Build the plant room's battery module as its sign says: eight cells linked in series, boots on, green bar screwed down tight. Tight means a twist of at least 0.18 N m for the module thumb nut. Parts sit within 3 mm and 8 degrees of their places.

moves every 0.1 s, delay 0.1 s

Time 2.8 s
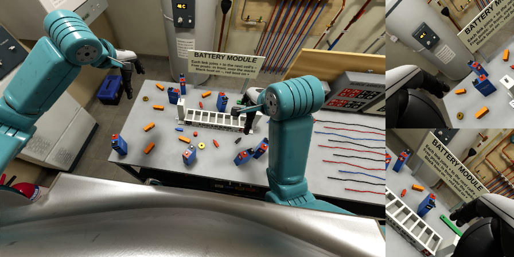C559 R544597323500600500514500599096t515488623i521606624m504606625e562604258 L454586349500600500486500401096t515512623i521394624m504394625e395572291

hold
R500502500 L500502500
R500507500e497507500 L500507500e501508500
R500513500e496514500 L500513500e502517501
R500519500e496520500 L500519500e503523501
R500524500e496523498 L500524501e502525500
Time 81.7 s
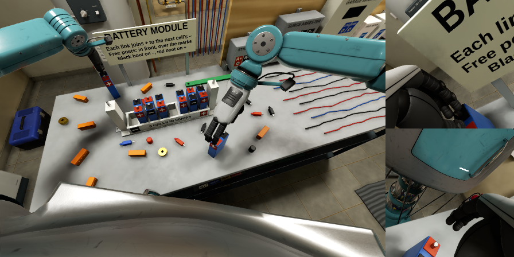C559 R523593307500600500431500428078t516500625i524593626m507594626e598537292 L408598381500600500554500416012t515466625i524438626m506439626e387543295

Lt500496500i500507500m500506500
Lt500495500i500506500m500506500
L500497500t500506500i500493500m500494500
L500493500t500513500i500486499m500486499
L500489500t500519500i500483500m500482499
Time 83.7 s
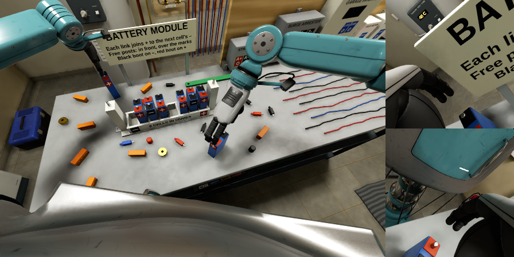C559 R523593307500600500431500428078t516500625i524593626m507594626e598537292 L408594381500600500554500416078t515500625i524407626m506407626e387541295

L500523499
L500527499t500499500i500501500m500503500
L500526500t500497500i500503500m500505500
L500523500
L500519500t500497500i500503500m500505500
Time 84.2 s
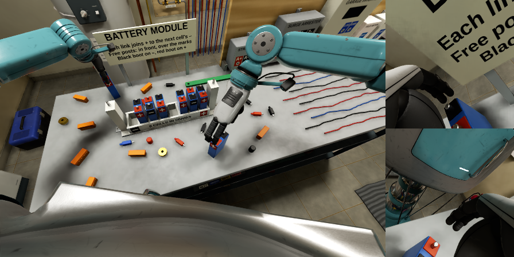C559 R523593307500600500431500428078t516500625i524593626m507594626e598537292 L408605381500600500554500416075t515499625i524408626m506409626e388546295

L500514500t500497500i500503500m500505500
L500507500i500503500m500505500
Lt500497500i500503500m500505500
Lt500497500i500503500m500505500
Li500503500m500500499
Lt500497500i500503500m500499500
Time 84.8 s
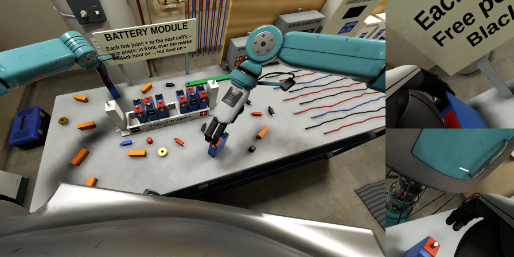C559 R523593307500600500431500428078t516500625i524593626m507594626e598537292 L408611381500600500554500416063t515493625i524414626m506416626e389548295

Lt500497500i500504500
Lt500497500
Lt500497500i500499500
Lt500501500
Lt500488499i499506500m500507499
L500496500t501474496i499514499m500514497
L500490500t502463491i499519497m499519495
L500483501
L501477501t503463491i499520497m499520495
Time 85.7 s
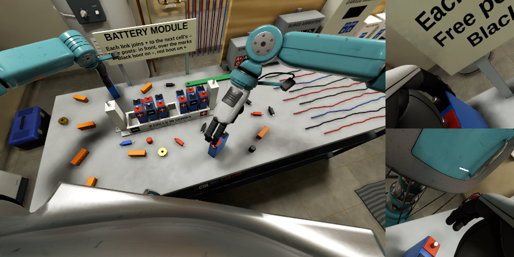C559 R523593307500600499431500428078t516500625i524593626m507594626e598537292 L408610380500600499554499416056t515488625i524417626m507417625e388548295

L500474500e497488499
L500476500e497488499
L500481500t503463490
L500487500
L500492500
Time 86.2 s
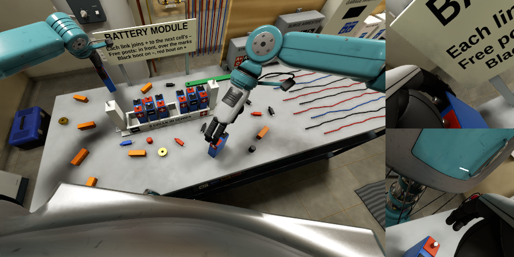C559 R523593307500600500431500428078t516500625i524593626m507594626e598537292 L408600381500600500554500416056t515488625i524417625m506417625e387544295

hold
hold
hold
L503496491500502500500
L506494482500504500500
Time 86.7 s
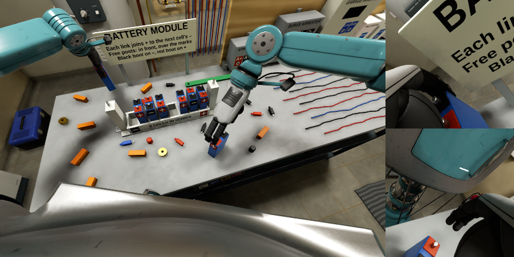C559 R523593307500600500431500428078t516500625i524593626m507594626e598537292 L408598381500600500554500416056t515488624i524417625m506417625e387543295

L510490473500512500500
L513487470500521500500
L515484473500533500500
L515482479500542500500
L515480482500546499500
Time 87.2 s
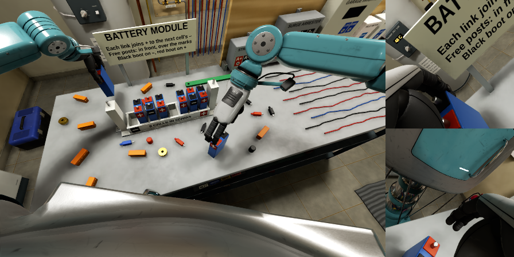C559 R523593307500600500431500428078t516500625i524593626m507594626e598537292 L414594368500600500526500403056t515488624i524417625m506417625e378541284

L515480483500547499500
L515480484500547500500
L515480485500547500500
L515480485500547499500
L515480484500547499500e506496512
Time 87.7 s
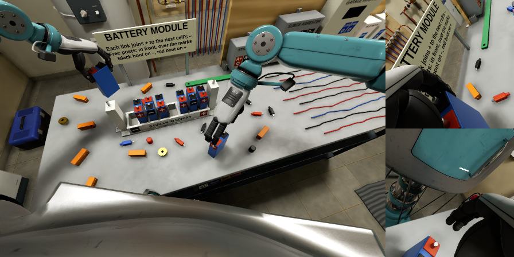C559 R523593307500600500431500428078t516500625i524593626m507594626e598537292 L422584358499600499438499421056t515488624i524417625m506417625e374538277

L516480484500547500500e510495519
L516480484500547500500
L516481484499547499500
L516480484499548499500
L516480483500548500500
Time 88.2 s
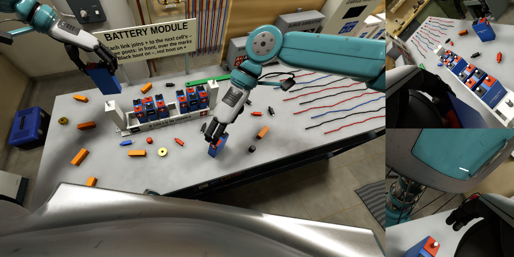C559 R523593307500600500431500428078t516500625i524593626m507594626e598537292 L430575350499600500400499495056t515488624i524417625m506417625e379537286

L516480483500547500500
L516481483499547500500e526492528
L516484484499547500500e527491526
L516492484500546500500e524490521
L515504484500544500500e520487516
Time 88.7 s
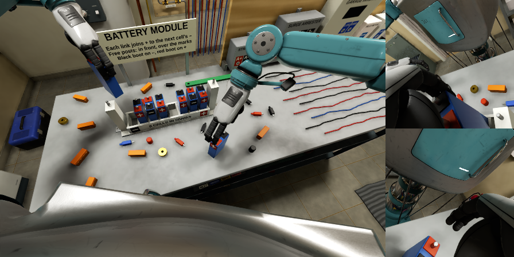C559 R523593307500600500431500428078t516500625i524593626m507594626e598537292 L437567341499600501431499572056t515488624i524417625m506417625e391534300

L511525487500535501500e513491510
L508543491499525501500e509504507
L504552495499513500500e505516504
L501551498500505499500e501520500
L500538499e501515500
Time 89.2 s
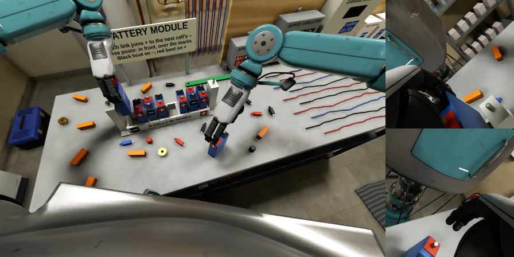C559 R523593307500600500431500428078t516500625i524593626m507594626e598537292 L442583336499600501471499596056t515488624i524417625m506417625e398534305

L500524499e502510502
L501510500e501504501
hold
hold
hold
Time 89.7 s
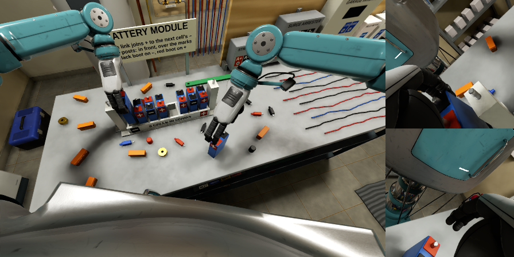C559 R523593307500600500431500428078t516500625i524593626m507594626e598537292 L442596336500600501472499596056t515488624i524417625m506417625e398540305

hold
hold
R500508500
R500517500
R500524500
R501527500t500502500i500498500m500498500
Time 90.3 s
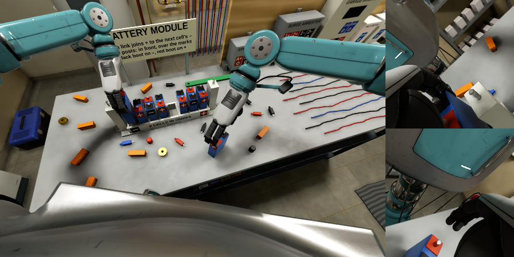C559 R523597307500600499431500428078t516500625i524593626m507594626e598539292 L442596336500600501472499596056t515488624i524417625m506417625e398540305

R501526500t500504500i500496500m500496500
R500523500i500496500e497510500
R500519500t499504500i500496500m500496500e498506500
R500514499t499504500i500496500m500495500
R500507499i500496500m500495500
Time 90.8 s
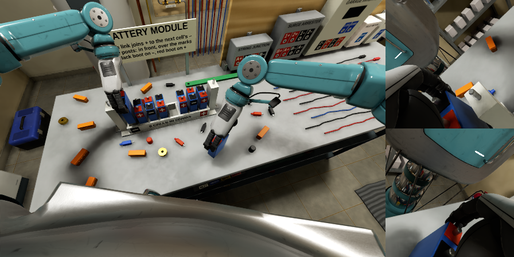C559 R523609307500600499431500428070t516504625i524589626m507590626e596545292 L442596336500600501472499596056t515488624i524417625m506417625e398540305

Rt500504500i500496500m500495500
R500500500t500504500i500496500m500495500
Ri500496500m500495500
Rt500504500i500496500m500498500
Rt500505500i500498500m500497499
Rt501520498i499491499m499490497
Rt502533494i499484498m499483496
Rt503536492i499482497m499482495
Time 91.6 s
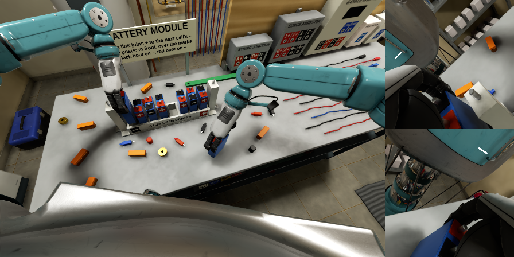C559 R523611307500600500431500428057t515510625i523583625m506583625e596546292 L442596336500600501472499596056t515488624i524417625m506417625e398540305

R500499500t503537491i499480497m500480495 L500499500
R501495500t503537491m500479495 L500504500500500501500
R501490500 L501511500499499501500
R500483500m499480495 L501516500
R499478499 L500519500500500500500
R499475499 L500517499
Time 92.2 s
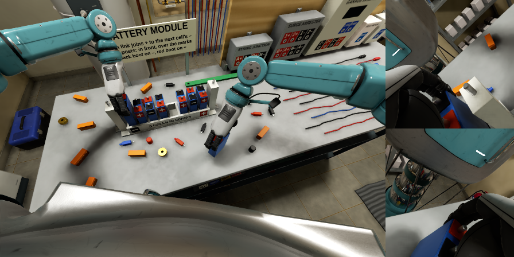C559 R523608307500600500431500428055t515511625i524582625m507582625e596545292 L442601336499600500471499596056t515488624i524417625m506417625e399542305

R500477500 L500513499
R501483500 L500509500
R500488499 L500507500
R500493499 L500503500
Re501495500
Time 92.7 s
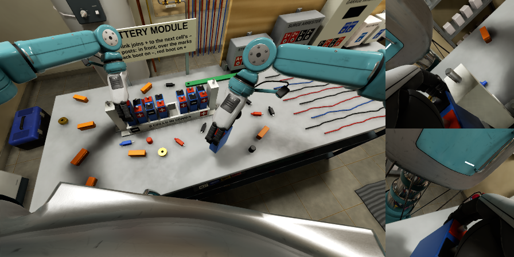C559 R523599307500600500431500428055t515511625i524582625m507582625e598541292 L442609336499600500472499596056t515488624i524417625m506417625e400545306

L500499500
hold
R500497500 L500501500t502472494i498515498m500515497
R499489501500502500500 L500500500t500490499i499505500m500505499
R497480503500505500500 Lt500501500i500499500m500499500
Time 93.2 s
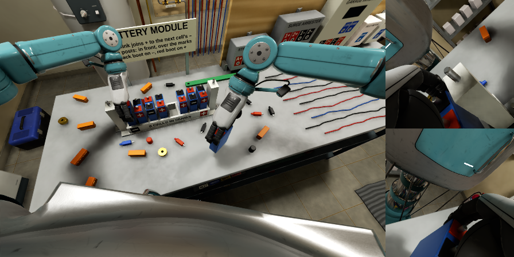C559 R523598307500600500431500428055t515511625i524582625m507582625e597539292 L442609336499600501472499596056t516488624i524417625m506417625e400545306

R490472509500513500500 L500499500t500501500i501498500
R483468516500524500500e500481500 Lt500501500i500498500m500498500
R475469524500535500500e499476500 Lt500501500i500498500m500498500
R470474528500543500500e496475501 L500498499t500505500i500495500m500494500
R468477531500546500500e492473502 L500491499t500510500i500492500m500491500
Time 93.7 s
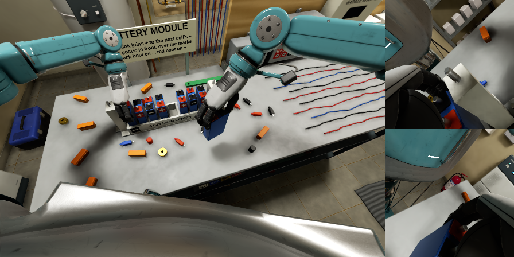C559 R517585314500600499411500455055t515511625i524582625m507582625e597532293 L442609337499600501472499596062t516491624i524414626m507415625e400545306

R468476531500547501500e486463502 L500481500t499508500i500494500m500494500
R467476531501547501500 L500472500t499503500i500499500m500499500
R467476531501547500500 L499465500t500496500i500503500m500503500e497483500
R467476531500547501500 L497461501500497500500t500490500i500508500m500509500e496481499
R467478532501547501500 L493461503500492500500t500488500i500511500m500512500e493483496
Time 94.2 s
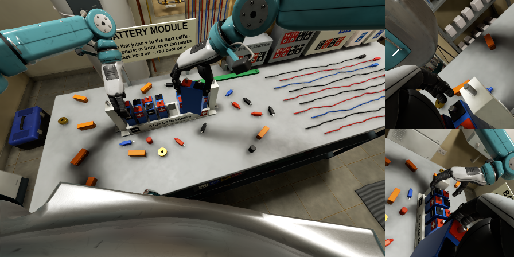C559 R501575328500600499404501529055t515511625i524582625m507582625e586511294 L442599336499600501472499596076t515499624i524408626m507408625e399540305

R468487532501546500500 L482468509500481500500t500489500i500511500m500512500e487488491
R469499531501544500500e441493502 L470479515500469500500t500490500i500512500m500512500e482492486
R475521525501536500500e456523513 L462495519500461500500t500490500i500505500m500505500e477498481
R483541518501526500500e469543518 L458509520500456500500t500497500i500506500m500505500e477504479
R492552510501515500500e485551518 L457517521500454500500t500498500i500504500m500503500e478507478
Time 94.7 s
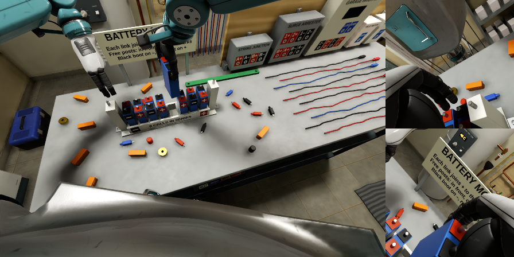C559 R484572345499600498461501592055t515511625i524582625m507582625e559502295 L431584342499600500435499576043t515482625i524425626m507425625e391535300

R497552504e497553515 L456519521500454500500t500499500i500503500m500502500e481506480
R500541501e502544510 L456519521501455500500t501488498i499506499m500506498
R501527500e504530505 L456518521501455500500t500499500i500501500m500501500
R501512500e503515502 L456519521501454500500t500492499i499504499m500505499
L456519521501454500500t499504501i500498500m500498501
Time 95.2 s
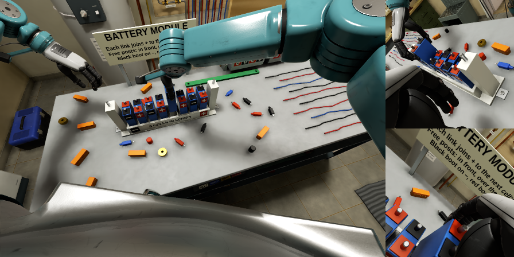C559 R481595348498600499473500596055t515511625i524582625m507582625e555525301 L407594354499600499400499502029t516475624i524430625m507430624e381538289

L456519521501454501500
L457519521501454501500
L457519521501454501500
L458520521501456500500
L465525518501463501500
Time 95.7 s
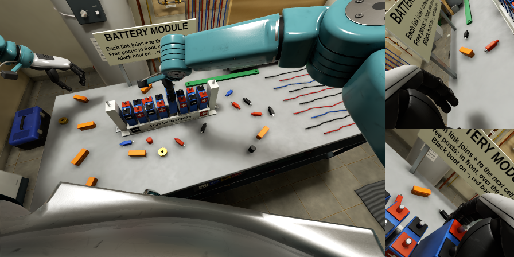C559 R481596348498600500473500596055t515511625i524582625m507582625e556527302 L386603364500600499427499432034t515478625i524429625m507428625e377541282

L474530513501472501500
L486528508501484501500
L495522503501493501500e504506506
L500512501
hold
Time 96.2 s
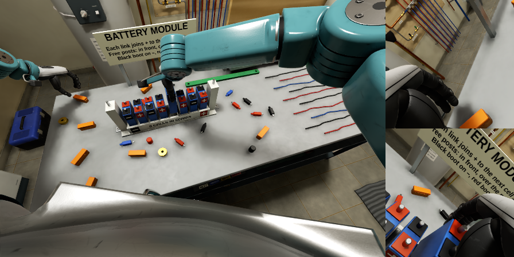C559 R481596348499600500473500596055t515511625i524582625m507582625e556527301 L371616371500600499471499404035t515478625i524429625m507428625e379545284

hold
hold
hold
L501507500
L502515500500501499500t500495500i500502500m500503500
L502519500t500493500i500504500m500505500
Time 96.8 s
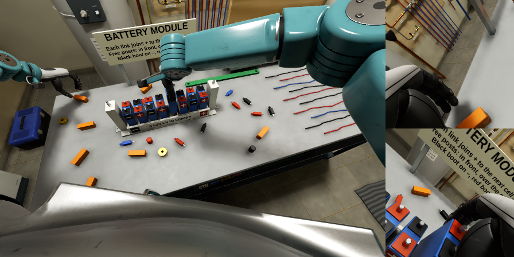C559 R481596348499600500473500596055t515511625i524582625m507582625e556527302 L371619371499600500471500404035t515478625i524429625m507428625e379546284

L501520500m500505500
L501517499t500494500i500504500m500505500
L500512499t500495500i500504500m500505500
L500507500t500495500i500504500m500505500
Lt500501499i500504500m500505500
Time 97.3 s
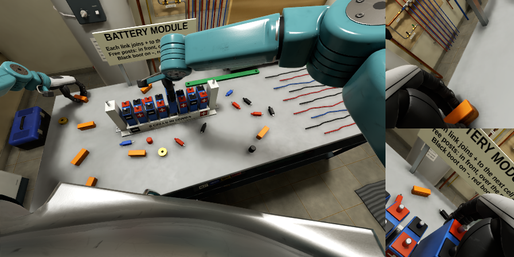C559 R481596348499600500473500596055t515511625i524582625m507582625e556527302 L372628371500600500471500404021t515470625i524434625m507435625e382551287

Li500504500m500500499
R499499500 Lt500497499i500499500m500501499
R499504499 Lt501482495i499504498m499506497
R499510498e501513501 L499499499t503470489i498510496m499513495
R499517499500499499500e501522501 L500495500t504464484i498517494m499517492
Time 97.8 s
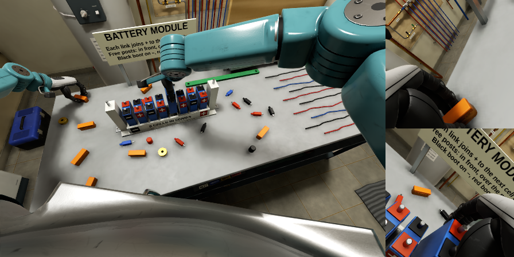C559 R481597348499600500473500596055t515511625i524582625m507582625e555527302 L372629371500600500471500404017t515469624i524436625m506437625e383552287

R500520500e500526501 L500489500t504467485m499518492
R500519500501500500500e501525500 L500483500
R500515499e502523499 L500480500
R500511500e501518499 L500481500
R501509500e501513499 L500486500
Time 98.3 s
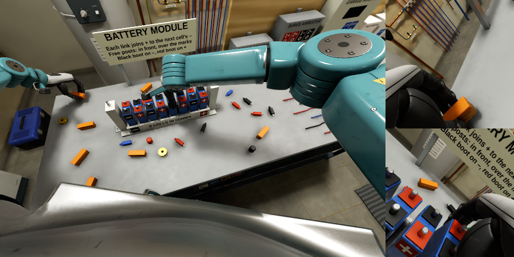C559 R481607348499600500473500596055t515511625i524582625m507582625e556540302 L372623371500600500471500404013t515466624i524437625m506438625e380548285

R501505500 L500493500
hold
hold
hold
R500501500t501520497i499490499m500490498
R499500500t500501500i500500501m500499500e501506499 L501498499
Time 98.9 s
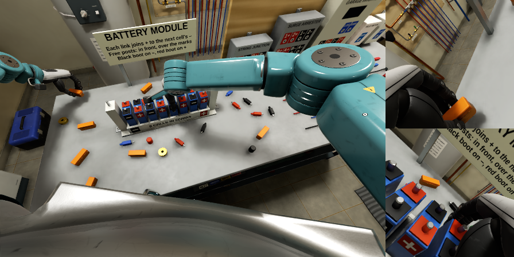C559 R481609348499600500473500596055t515511625i524582625m507582625e556543301 L372620371500600500471500404013t515466624i524437625m506438625e379546285

Rt500499500i500501500m500501500e501509499 L507493497500498500500
Rt500499500i500502500m500502500 L515486494500497500500
R500499499t500499500i500502500m500502500e501507499 L528476489500495500500
R500498499t501499500i500503500m500503500e501508499 L538467484500493500500
R500490500t501492500i500508500m500508500e503506499 L545462482500492500500
